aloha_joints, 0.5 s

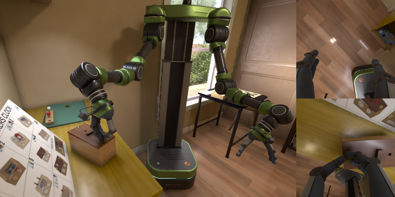R joints 24 47 55 40 -95 101, 704 -424 934, 1 0 -100, -50 -87 0, 6, tips 0 -10 143, 12 10 145, -12 18 146. L joints 16 22 68 41 -100 58, 613 282 767, 22 -6 -97, -25 -97 0, 126, tips 0 75 145, 12 -74 147, -12 -74 147. Torso joints 615. Base. Camera 1159 -273 1258, -94 2 -34, 1 100 3
[0.279, 0.384, 1.184, 0.714, -1.740, 1.016, 1.00, 0.000, 0.075, 0.145, 0.012, -0.074, 0.147, -0.012, -0.074, 0.147, 0.424, 0.812, 0.962, 0.697, -1.658, 1.768, 0.05, 0.000, -0.010, 0.143, 0.012, 0.010, 0.145, -0.012, 0.018, 0.146, 0.615, 0.000, 0.000, 0.000]

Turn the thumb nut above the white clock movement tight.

[0.279, 0.385, 1.183, 0.714, -1.740, 1.016, 1.00, 0.000, 0.075, 0.145, 0.012, -0.074, 0.147, -0.012, -0.074, 0.147, 0.414, 0.734, 1.092, 0.626, -1.507, 2.050, 0.03, 0.000, -0.009, 0.143, 0.012, 0.009, 0.145, -0.012, 0.014, 0.145, 0.615, 0.000, 0.000, 0.000]
